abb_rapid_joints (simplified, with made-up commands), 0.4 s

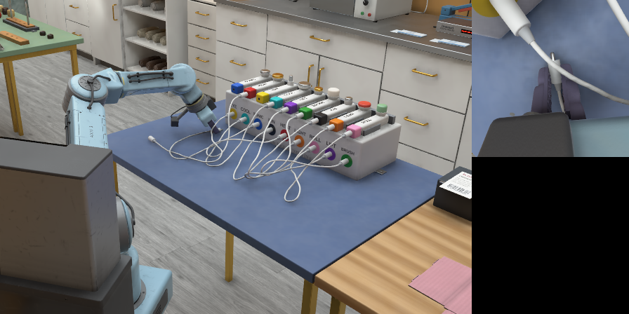R joints -36 67 -75 76 32 63 12, 727 -55 16, 28 -45 -85, -85 -53 0, 12. Torso joints 344. Camera -834 -489 706, 88 20 -44, 24 -97 2
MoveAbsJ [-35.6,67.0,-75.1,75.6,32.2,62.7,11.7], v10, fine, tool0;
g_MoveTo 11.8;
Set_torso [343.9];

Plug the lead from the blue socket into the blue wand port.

MoveAbsJ [-38.4,64.3,-78.3,73.9,28.0,68.6,11.5], v150, fine, tool0;
g_MoveTo 0.5;
